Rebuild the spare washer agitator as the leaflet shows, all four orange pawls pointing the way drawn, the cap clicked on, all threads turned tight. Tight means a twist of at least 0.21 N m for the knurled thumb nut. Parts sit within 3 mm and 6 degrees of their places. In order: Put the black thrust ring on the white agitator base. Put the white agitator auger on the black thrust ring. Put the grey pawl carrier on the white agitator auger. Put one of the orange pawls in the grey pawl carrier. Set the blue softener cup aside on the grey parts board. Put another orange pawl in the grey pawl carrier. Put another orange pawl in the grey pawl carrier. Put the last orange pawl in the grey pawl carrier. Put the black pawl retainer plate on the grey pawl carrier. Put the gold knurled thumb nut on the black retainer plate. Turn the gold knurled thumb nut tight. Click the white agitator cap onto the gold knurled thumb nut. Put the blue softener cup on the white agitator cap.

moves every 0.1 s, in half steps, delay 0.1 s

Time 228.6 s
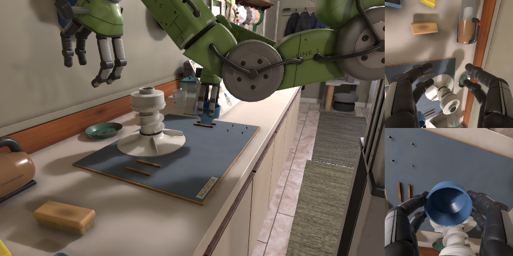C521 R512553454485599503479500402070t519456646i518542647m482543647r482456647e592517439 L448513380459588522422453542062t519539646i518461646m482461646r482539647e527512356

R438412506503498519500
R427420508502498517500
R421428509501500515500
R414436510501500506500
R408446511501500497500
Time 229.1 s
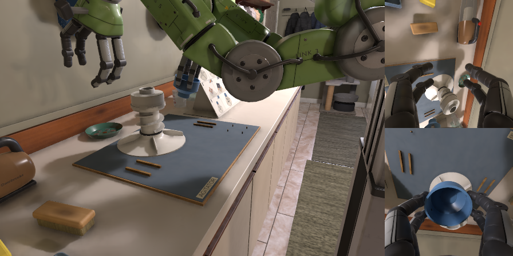C521 R492531456471596505480499402070t519456646i518542647m482543647r482456647e573510442 L447513380459588522422453542062t519539646i518461646m482461646r482539647e527512356

R404456511499498489500
R402464512498498483500
R411478512496500480500e384434517
R423490509495500478500e395438516
R451504506497500477500
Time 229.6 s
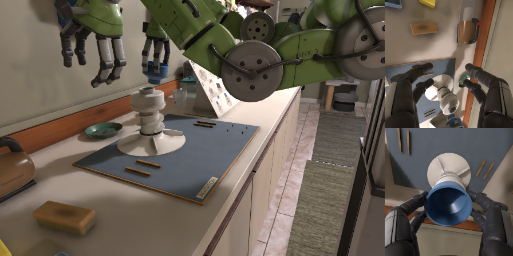C521 R467523459487599502480499402070t519456646i518542647m482543647r482456647e542491447 L447514380459588522422453542062t519539646i518461646m482461646r482539647e527512356

R479516502498500479500
R497518499498500488500
R503508501
hold
hold
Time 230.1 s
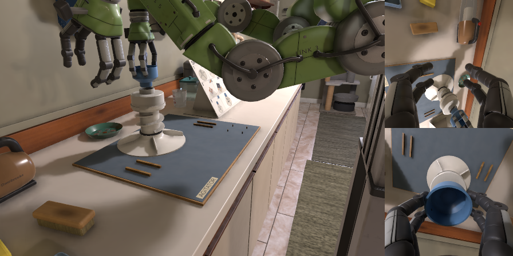C521 R462525459500600500480500402070t519456646i518542647m482543647r482456647e535486448 L447513380459588522422453542062t519539646i518461646m482461646r482539647e528512356

hold
hold
hold
hold
R506500499500498500500
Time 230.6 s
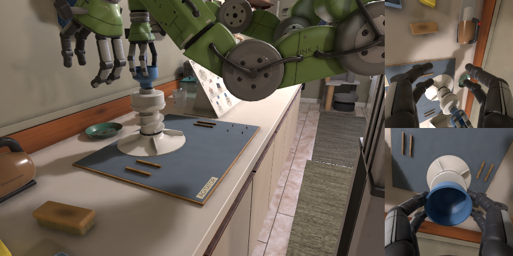C521 R462526459500600500480500402070t519456646i518542647m482543647r482456647e535486448 L447514380459588522422453542062t519539646i518461646m482461646r482539647e527512356

R507504501
R505508502
R503510501
R503510501
R503508501
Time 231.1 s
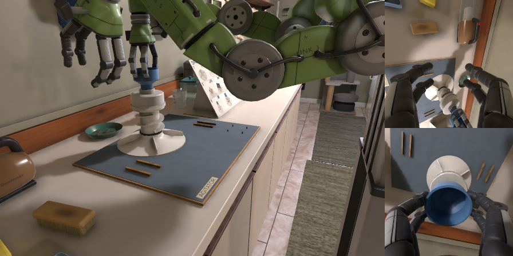C521 R463528459500600500481500402070t519456646i518542647m482543647r482456647e536488448 L447513380459588522422453542062t519539646i518461646m482461646r482539647e527512356

R504508500
R504510500
R504510500
R503506501
R503502501
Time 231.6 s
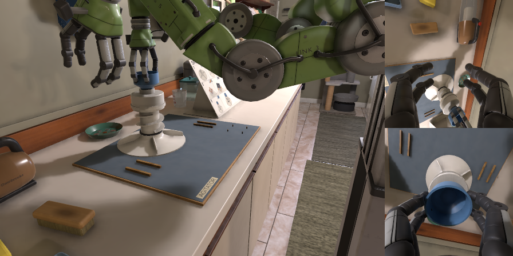C521 R463531459500600500481500402070t519456646i518542647m482543647r482456647e536490448 L447513380459588522422453542062t519539646i518461646m482461646r482539647e527512356

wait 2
Rt499512499i501480497m501481497r501521497
Rt500505500i500492500m500493500r500508500
Rt500499500i500501500m500501500r500499500
Rt500499500i500501500m500501500r500499500
Rt500498500i500501500m500501500r500498500
Rt500498500i500502500m500502500r500498500
Rt500495500i500506500m500505500r500495500
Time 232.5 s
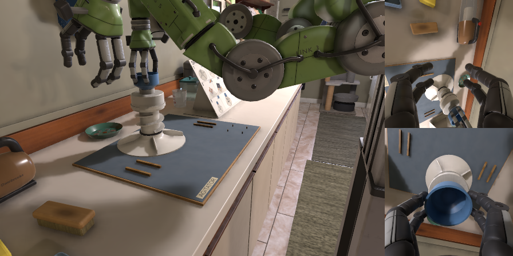C521 R463531459500600500481500402075t519453647i518544647m482546647r482453647e536491448 L447513380459588522422453542062t519539646i518461646m482461646r482539647e527512356

Rt500494500i500510500m500508500r500493500
Rt500496500i500507500m500506500r500495500
Rr500498500
R504496500
R504480500
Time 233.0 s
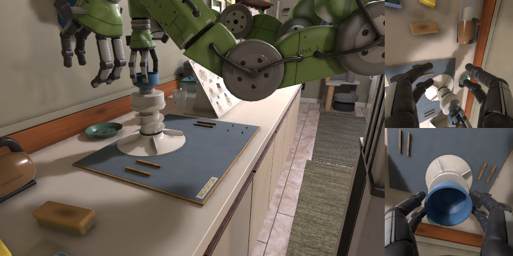C521 R463531459500600500481500402089t519448647i518552647m482553647r482447647e536490448 L447513380459588522422453542062t519539646i518461646m482461646r482539647e527512356

R503460501
R503456501
R504464500
R504478500
R503490501
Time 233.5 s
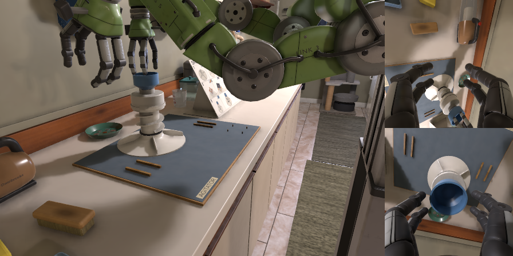C521 R463522459500600500481500402089t519448647i518552647m482553647r482447647e535484448 L447513380459588522422453542062t519539646i518461646m482461646r482539647e527512356

R503496501
hold
hold
hold
R519488515504486512500
R538480529508474523500
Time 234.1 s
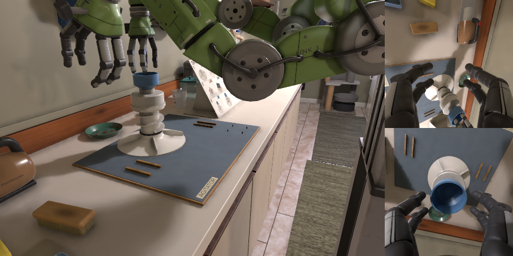C521 R463521460497600501485501401089t519448647i518552647m482553647r482447647e538485448 L447514380459588522422453542062t519539646i518461646m482461646r482539647e527512356

R561478546514466526500
R575482559519462526500e588556507 Le498498501
R582486567524458528500
R584490571528456526500
R584488571529456516500
